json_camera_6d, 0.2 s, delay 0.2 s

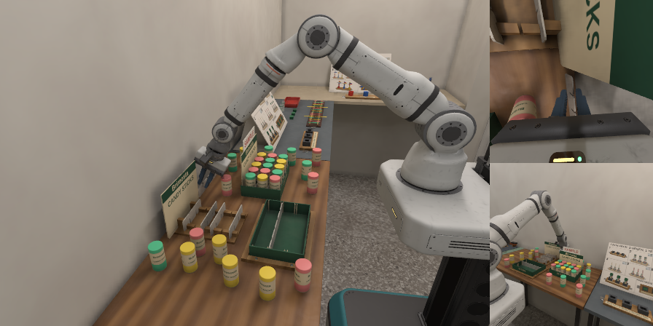R -144 68 1034, -37 77 52, -89 -46 5, 16. Base. Camera 569, -4 -89 -45
{"arm": {"position": [-0.144, 0.068, 1.034], "rotation": [-0.277, 0.442, -0.853, -0.887, -0.458, 0.051], "gripper": 0.016}, "base": [0.000, 0.000, 0.000]}

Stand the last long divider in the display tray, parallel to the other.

{"arm": {"position": [-0.149, 0.078, 1.041], "rotation": [-0.277, 0.441, -0.853, -0.887, -0.459, 0.050], "gripper": 0.016}, "base": [0.000, 0.000, 0.000]}
